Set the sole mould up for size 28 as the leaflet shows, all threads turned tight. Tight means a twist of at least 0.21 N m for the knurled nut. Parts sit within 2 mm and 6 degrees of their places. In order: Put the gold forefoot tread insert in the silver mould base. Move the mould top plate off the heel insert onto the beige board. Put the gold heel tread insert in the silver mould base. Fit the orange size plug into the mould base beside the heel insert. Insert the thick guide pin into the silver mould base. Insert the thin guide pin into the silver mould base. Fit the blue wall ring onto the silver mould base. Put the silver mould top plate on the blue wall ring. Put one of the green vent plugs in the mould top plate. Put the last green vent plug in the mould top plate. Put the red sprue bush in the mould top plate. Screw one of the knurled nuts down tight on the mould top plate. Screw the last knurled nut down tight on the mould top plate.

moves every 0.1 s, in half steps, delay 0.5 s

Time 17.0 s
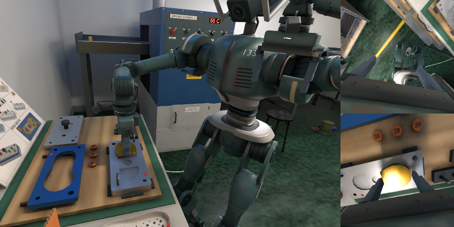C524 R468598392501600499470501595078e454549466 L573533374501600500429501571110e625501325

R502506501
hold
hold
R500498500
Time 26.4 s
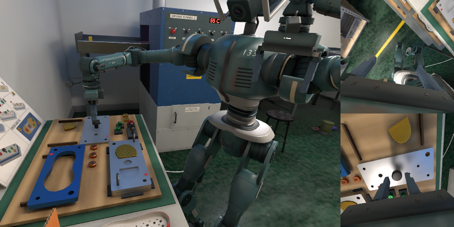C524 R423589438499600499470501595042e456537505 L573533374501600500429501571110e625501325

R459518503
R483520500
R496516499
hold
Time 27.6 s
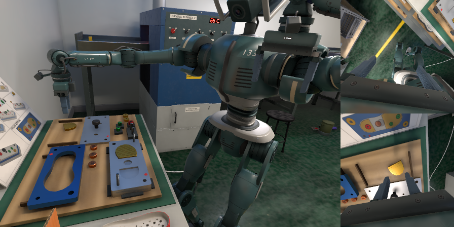C524 R396588439499600499470500595042e452538490 L573533374501600500429501571110e625501325

R501548496500568500500
R500542500500550500500
R500528500500522500500
R500514500500506500500
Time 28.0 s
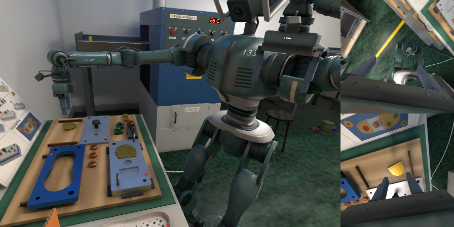C524 R396590438499600499483500599057e452539489 L573533374501600500429501571110e625501325

R500506500
R500502500
R500502500
hold
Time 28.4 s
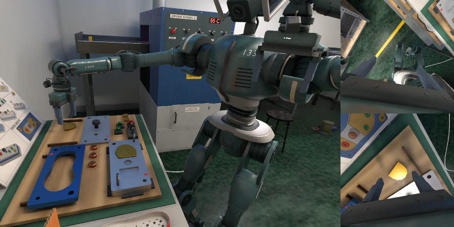C524 R396599438500600499518501598078e452542488 L573533374501600500429501571110e625501325

hold
hold
R500514500
R499526502497500500500
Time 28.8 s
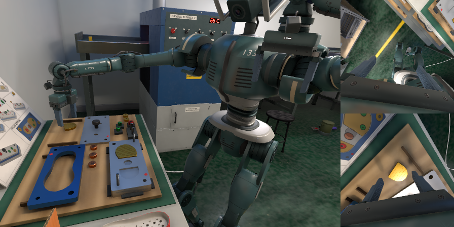C524 R396600438500600500518500598078e452542488 L573533374501600500429501571110e625501325

R500530500
R500524500
R501516498500498500500
hold
R500502500
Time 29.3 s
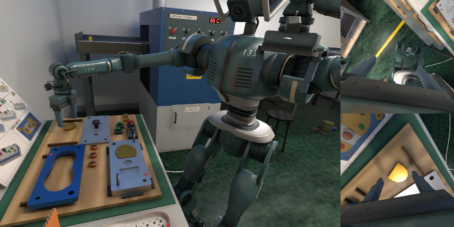C524 R396603438500600499518501598078e452544488 L573533374501600500429501571110e625501325

R499500502500500500460
R500500500500500500460
R500500500500500500460
R500500500500500500460
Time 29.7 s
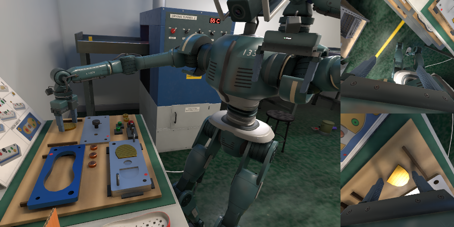C524 R396606438500600498518502598078e453545488 L573533374501600500429501571110e625501325

R500500500500500500490
R500500500500500500490
R500500500500500500490
hold
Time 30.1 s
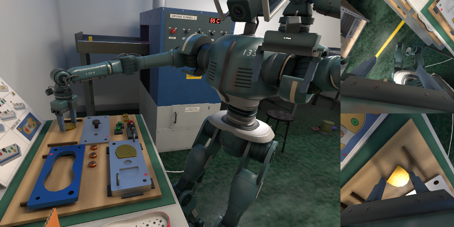C524 R396606438500600498518502598062e453545488 L573533374501600500429501571110e625501325

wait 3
R500486500500502500500
R502468497500504500500
R516444484500516500500
R535432468500528500500
R556446449500538500500e497480505
R572468434500544500500
R582488426501550498500
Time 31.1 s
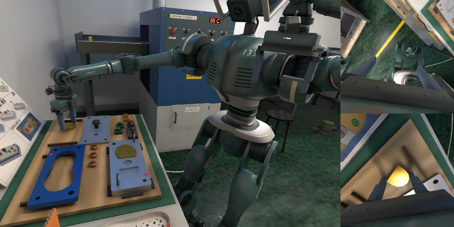C524 R396603438500600499519501598062e453544488 L573533374501600500429501571110e625501325

R582496426501554498500
R582500426500556500500
R583498424500558500500
R583498424500562500500
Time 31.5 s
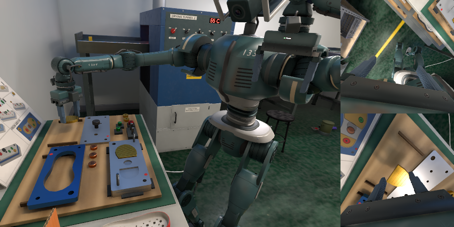C524 R407593428499600499544502590062e452540489 L573533374501600500429501571110e625502326

R581498425500564500500
R581500425500562500500
R582500426500562500500
R582498426500560500500
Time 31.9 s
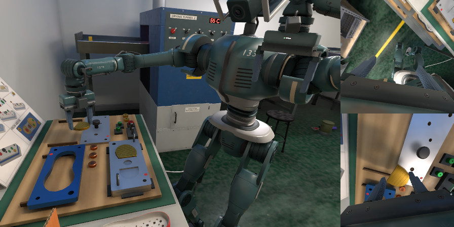C524 R425592412499600499576501565062e452543482 L573532374501600500429501571110e625501326

R582498426498558499500
R582498426498556499500
R582500426500554500500
R580500427500550500500
